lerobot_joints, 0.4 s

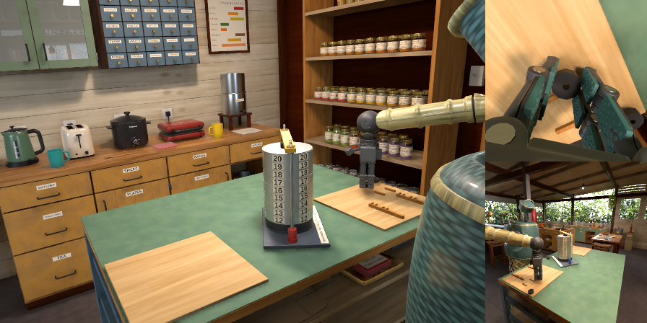R joints 120 52 55 92 -72 -79 -16, 798 -383 50, 0 1 -100, 75 -66 0, 29. Torso joints 536. Camera -212 561 529, 88 -38 -27, -41 -91 -6
{"j1.pos": 120.0, "j2.pos": 51.7, "j3.pos": 55.2, "j4.pos": 91.7, "j5.pos": -71.8, "j6.pos": -79.4, "j7.pos": -16.2, "grip.pos": 26, "t1.pos": 536.2}

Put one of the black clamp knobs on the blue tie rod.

{"j1.pos": 122.5, "j2.pos": 48.8, "j3.pos": 59.9, "j4.pos": 91.3, "j5.pos": -69.0, "j6.pos": -85.0, "j7.pos": -34.2, "grip.pos": 18, "t1.pos": 534.8}
